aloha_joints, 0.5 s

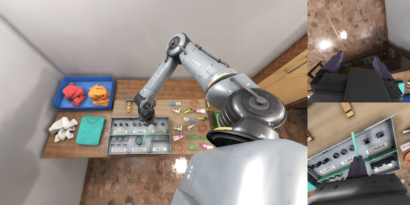R joints 77 44 -124 111 -50 -22 46, 331 -231 129, -1 2 -100, -97 -25 1, 3. L joints -17 9 12 118 43 -107 39, 300 400 179, 0 0 -100, 100 0 0, 94. Torso joints 620. Base. Camera 190 -54 931, 21 -38 -90, -87 -48 0
[-0.297, 0.153, 0.205, 2.056, 0.757, -1.865, 0.681, 1.00, 1.337, 0.772, -2.168, 1.931, -0.878, -0.389, 0.807, 0.03, 0.620, 0.000, 0.000, 0.000]

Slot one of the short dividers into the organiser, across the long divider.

[-0.297, 0.155, 0.204, 2.060, 0.756, -1.869, 0.683, 1.00, 1.286, 0.716, -2.189, 1.896, -0.828, -0.419, 0.560, 0.00, 0.618, 0.000, 0.000, 0.000]
